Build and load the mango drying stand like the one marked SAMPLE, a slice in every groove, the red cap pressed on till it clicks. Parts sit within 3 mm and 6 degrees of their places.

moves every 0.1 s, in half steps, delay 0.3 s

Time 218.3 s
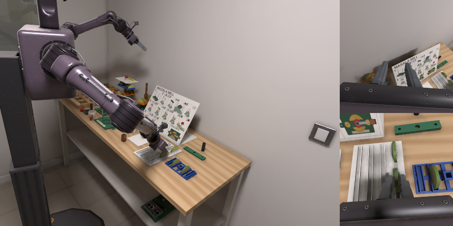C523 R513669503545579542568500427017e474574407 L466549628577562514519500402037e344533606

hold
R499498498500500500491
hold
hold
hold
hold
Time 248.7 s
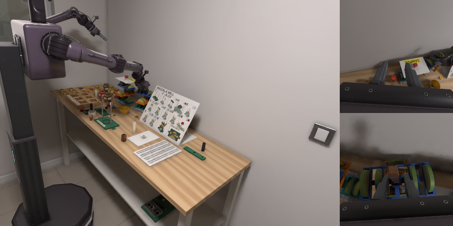C523 R469637662530579554587500451033e432563552 L376549709570562535545500411037e265533654

R484458467
R476444453
R466446436e541480441
R459458421500500500500
R457480408
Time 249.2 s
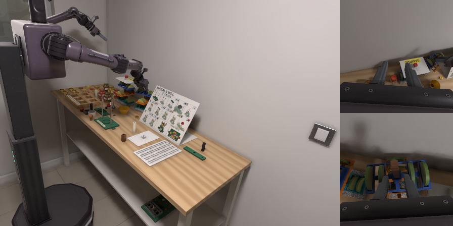C523 R465629656530579554587500451033e440561543 L376549709570562535545500411037e265533654

R461504400500500500505
R470522396e520510414
R482532395e515504414
R489538395498498501500
R493538397
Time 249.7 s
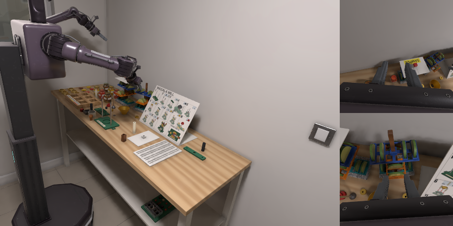C523 R455625635531578554587500451033e447560525 L376549709570562535545500411037e265533654

R495540396
R495540396
R493538397500498500500
R494538399
R496538397
